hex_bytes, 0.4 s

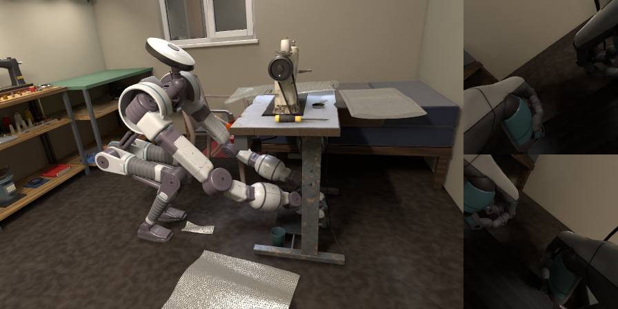R 396 1077 1397, 14 99 -3, 99 -14 -7, 0, tips 20 51 130, 29 65 135, 9 54 85. L 445 1077 1569, 14 99 -3, -95 14 27, 0, tips 21 -48 130, 29 -65 135, 9 -56 77. Base. Camera 1132, -3 39 92, 100 8 0

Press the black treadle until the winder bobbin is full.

800800800800800800FFB8008008008008008008008008008008007FF800800800FFF81874F7B081B8AB79B80080E82E800800800
